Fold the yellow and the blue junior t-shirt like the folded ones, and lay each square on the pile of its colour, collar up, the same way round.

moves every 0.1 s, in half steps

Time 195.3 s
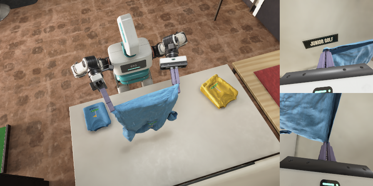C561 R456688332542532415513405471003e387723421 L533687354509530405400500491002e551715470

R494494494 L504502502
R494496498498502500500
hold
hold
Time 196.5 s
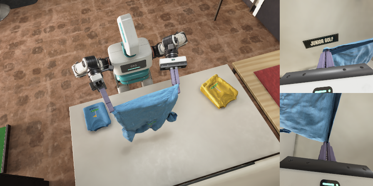C561 R456687332542531415514405472003e388722421 L533687354509530405400500490002e551715470

hold
hold
hold
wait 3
R510516462494504498500 L514516464496496500500e496506488
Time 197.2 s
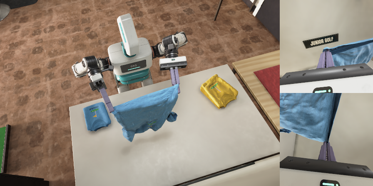C561 R456687332542531415514405472003e388722421 L533687354509530405400500490002e551715470

R521534424490506494500 L525534426490492498500e496516470
R527546404488508492500 L531544404484492498500e500526460
R525544404484508492500 L529542404482492498500e500532456
R525544408482506492500 L531542410480492496500e496534452
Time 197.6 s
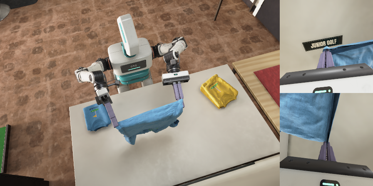C561 R461696313539521410509402481003e393728414 L538696335514521403401499486002e550720462

R523550406482506492500 L531548408482494496500e492536452
R523560410486504494500 L529558410486496496500
R519566424490502496500 L525564424490498498500
R508576460498500498500 L516574462498498500500
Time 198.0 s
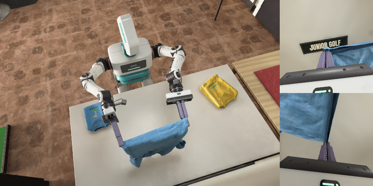C561 R467708295537511408505401490003e399737407 L543708317516510402401500483002e548729451

R498582500508500502500 L506582500508498502500
R488574530516500506500 L496576530516500502500e532494526
R484570544522500508500 L492570546524500504500
R480566556524502508500 L488564558526498506500
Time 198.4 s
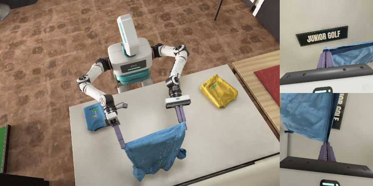C561 R465725299537521409509402480003e390741406 L542725321516521403401500484002e555729455

R478562564524502508500 L484560566526498504500
R478558566524500508500 L484558568526498504500
R478560562524500510500 L484558566526498504500
R480560560522500510500e466494516 L486558562524498504500e516488530
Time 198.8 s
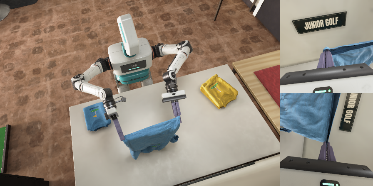C561 R461737313534539414515408464003e381741409 L538737335516538409401500483002e561727462

R480556560522500508500 L486556560524500504500e514488528
R480554560522502508500 L486554560524500504500
R480556560522502508500 L486554560522498504500
R480556558522500508500 L486554560522498504500
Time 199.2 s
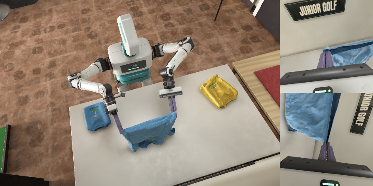C561 R458749325531553421520415451003e375740412 L535749347514552416401500483002e564725467

R480554560522500508500 L484554560524500504500
R480554560520502508500 L484552560524500504500e508496516
R480554560520502508500 L486552560522498502500e506494516
R480554560522500508500 L484554560522498502500e506498512
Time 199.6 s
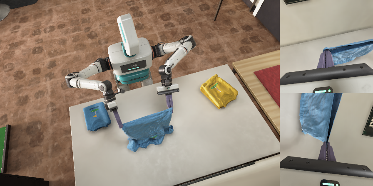C561 R454760338528566430525425439003e370741414 L531761360513565425401500483002e567725471

R480556560522500510500 L484554560524500504500e508502510
R480558560520502508500 L484554560524500504500e508502510
R480558560520502508500 L484556560522498504500e508502508
R480560560520502508500 L484558560520498502500e508502508
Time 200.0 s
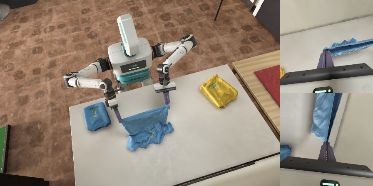C561 R450772351524577441529436429003e366742415 L527772373511577437402499483002e569725473

R480562560518504508500 L484560562520498502500e508504508
R480562562518504506500 L484560562520498504500e508504506
R480562562520502506500 L484560562520496504500
R480562562520502508500 L484562562520496504500
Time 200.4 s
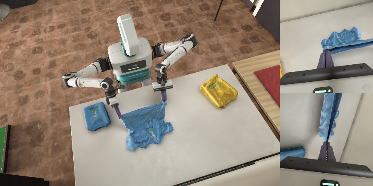C561 R447785364519585451530447421003e363745416 L524785386509585448402499481002e571726474

R480564562518502508500 L484562562520498502500
R480564562518504508500 L484562562520498502500e504504500
R480562562518504506500 L484560562520498504500e504504500
R480562560518502506500 L484560560520498504500e504508496
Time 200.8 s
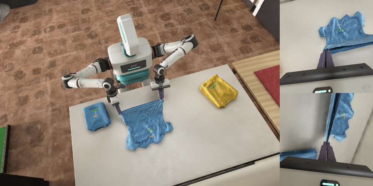C561 R443798377514591462531459414003e360748416 L520798399508591460402499480002e572728474

R480562560518502508500e490510502 L484560560520498504500e504508492
R480560560518504508500e494508500 L484558560520498502500
R480556562518504508500e494510500 L484556560518498502500
R480556560518504506500e492514500 L484556560518498504500
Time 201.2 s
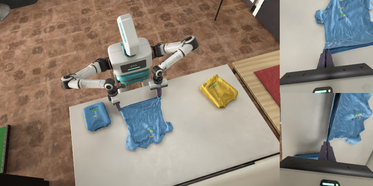C561 R439811390509596474532472409003e359750417 L517811412506596473402500478002e572729472

R482554560518504506500 L484554560518496504500
R482554560516504506500 L484552558518496504500
R480554558516506506500 L484550558516496504500
R482548556516506506500 L486546556516494502500
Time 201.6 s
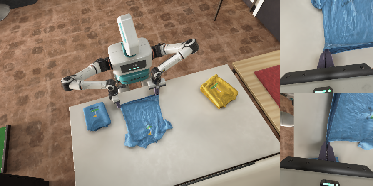C561 R436822402505599485529484406003e358754416 L513822424503599484403499475002e573732470

R484542552514506504500 L488542550516494502500e494504486
R484536544512504504500 L490536544514496502500
R486528538510502504500 L490526536510500502500
R492516524 L494516522506500502500
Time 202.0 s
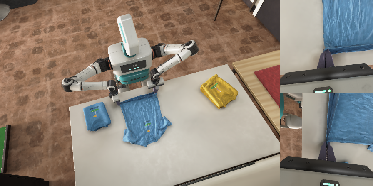C561 R433829411502600493527493404003e357757415 L510830433502600493404500473002e572734467

R496508510504500502500 L500506510
hold
hold
hold
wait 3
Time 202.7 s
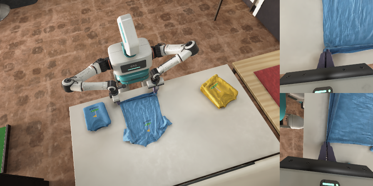C561 R433830412501600495528495404003e357757415 L510830434501600494404499472002e573734467

R496502506500500500509 L498502504502502498510
R496504508500500500517 L498504506502502498518
R496506512502502500500 L498504512
R494504518504502502519 L496502516500500500506
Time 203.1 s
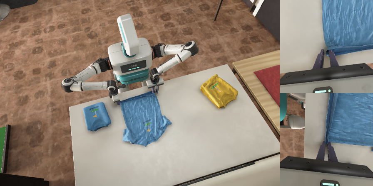C561 R432831413501600496527496404021e357757415 L510831436502600495404500473022e572734466

R494502522508500502500e500494502 L494498520502500502500
R494500524512500504500 L494496524504500502500
R494496526514500504500 L492494528506500502500
R492488526512500504500 L492488530508500502500
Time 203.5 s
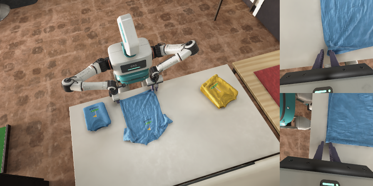C561 R431830419499600505527505404022e357757415 L508830441500600498404500473022e573734468

R492472520510500502500 L494472526506494500500e500486518
R496462512506500502503 L496460520502490500500e498478526
R498474506 L496472512
hold
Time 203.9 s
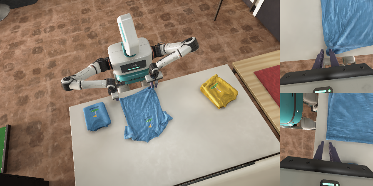C561 R430824421497600508527508404023e357754416 L508824445500600499405500468022e573731472

L500500500
hold
hold
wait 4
R502492494500498498500 L502500494500498500507
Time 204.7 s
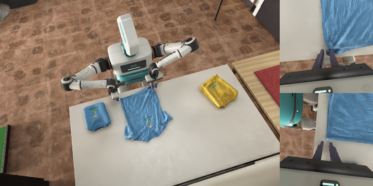C561 R430825421497600508527509404025e357754416 L508824445500600500405500468022e573731472

R504480488498496498505 L504500488500498500523
R508464478494494498500 L506498482
R514452466490492498511 L506494478500500500526
R518452456490488498500 L504482478500498500500
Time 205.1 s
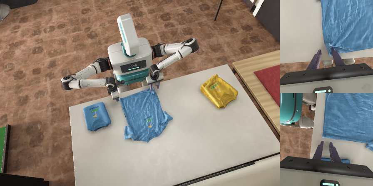C561 R433816415499600503533503405031e358752417 L509823440500600500405500467048e573732471

R522456450490484496514 L502470478500494500505
R528466448492478498500e524482490 L500464484500494500500
R534474448492474500503e534480486 L500462490500494500500
R542478450492472500500 L500462492500492500500e494484514
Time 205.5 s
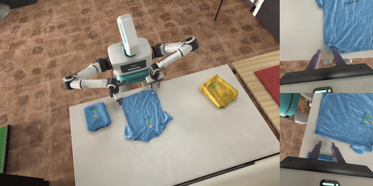C561 R439809403500600497549497413042e363748414 L509815437500600500407500463050e573730472

R548482452492472498500 L498462494500490500500e492482514
R548488456492476498500 L498466496500492500500
R544494462494480498503 L500470496500494500500
R534496472496486498500 L502478498500496500500
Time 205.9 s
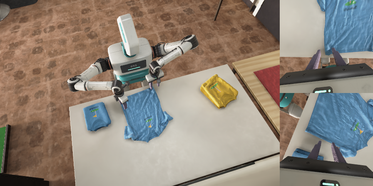C561 R449806394502600493563493423045e373746409 L509807436500600500410500457050e572728475

R520498482496492500500 L500486500
R510500492498496500500 L500494500500498500500
hold
hold
hold
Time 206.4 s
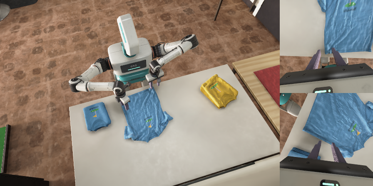C561 R451806393502600492565493425045e375746408 L509806436500600500410500456050e572727476

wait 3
R498498502
hold
R500500500
hold
hold
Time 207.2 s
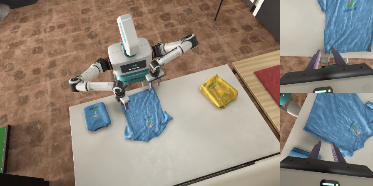C561 R451806393502600492565492425045e375746408 L509806436500600500410500456050e572727475

R508500496498496500500 L500500500500494500500
R516500492498494500500 L500500500500486500500
R530500484498490500500 L498500498500472500500e490486504
R542500476496484502500 L498500496500460500500
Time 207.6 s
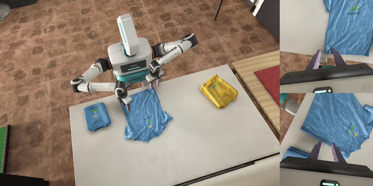C561 R456806390502600491570492429045e379746407 L509806436500600500418500443050e571726476

R552500470494480502500 L498502496500450500500
R558500468494478502503 L498502496500442500500e482482510
R558500468494476502500 L496500496500440500500
R558500470494476502500 L494500496500440500500e494494498
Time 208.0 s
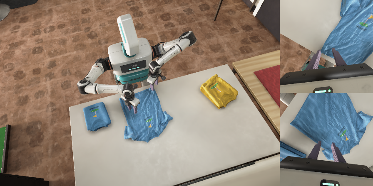C561 R468806383502599487581491443048e391746404 L508807435500600500450500413050e568722478

R558500468494476500500 L496502496500440500500
R556500468494476500500 L496504496500440500500e492496496
R552500472494476502500 L494504498500440500500
R552500472494476502500 L494504498500440500500e498502492
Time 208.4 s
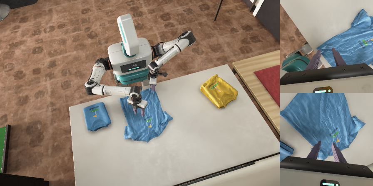C561 R480806376503599484591490459048e403747402 L507807434500600500494500400050e566721477

R550500474494476500500 L494504498500440500500
R548500474492478500500 L492504496500440500500e494498494
R546500476492478502500 L492504498500440500500e494500492
R546502476494478502500 L492504498500440500500e492496494
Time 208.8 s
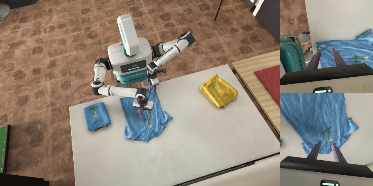C561 R491806371505598480597490476048e414748402 L505808434500600500540500408050e565721475

R546506476494480502500 L492506498500442500500e494500492
R546508478494480502500 L490506500500442500500e492498494
R548512478494480504500 L490510502500444500500e486492496
R548516478494482504500 L486514504500446500500e490496490
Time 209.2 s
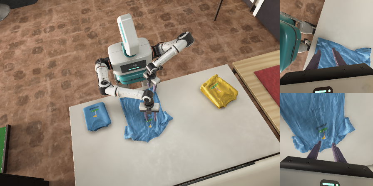C561 R501808365505597478599493492048e425750403 L503810434500600500575500434050e563720474

R548520480494482502500 L482518508500446500500e488496490
R546522480494480502500 L482520510500446500500e480490494
R542524480494480504500 L480522512500446500500e484496490
R540524482494482504500 L480524514500446500500e484496488
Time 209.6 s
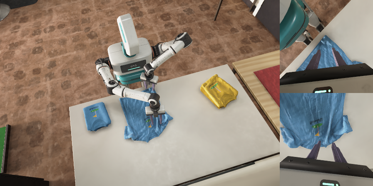C561 R511814361506597475600495507048e437755406 L498815437501600500595499470050e559719472

R534526482496482504500 L482526514500444502500
R528526484494480502500 L482526514500444502500e484494490
R524528486494480502500 L484526512500446500500e482496486
R518526488496482504500 L488528510500450500500e474490492
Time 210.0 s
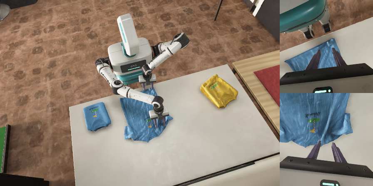C561 R517820358507596473598499522048e444760409 L495821439500600500599500511050e554717469

R512526490496488502500 L492528508500464500500
R508526490496494500500 L496526508500480500500
R504528492498496500500 L496526506500490500500
R504528494 L496528504
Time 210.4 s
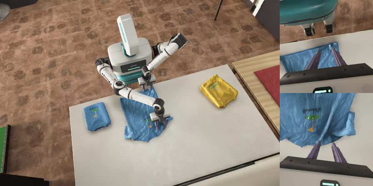C561 R519826356508596472596500527048e446764409 L494827441501600500597499526050e549716467

R502526496 L498526504500498502500
R502524496500500500500 L498524504500498502500
R502516498 L500516502500498500500
R500510500 L500510500
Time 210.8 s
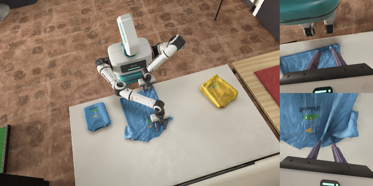C561 R519830355508596472596500527048e447766409 L494831442500600500596500527050e547717465

hold
hold
hold
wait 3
R502504498 L500502500
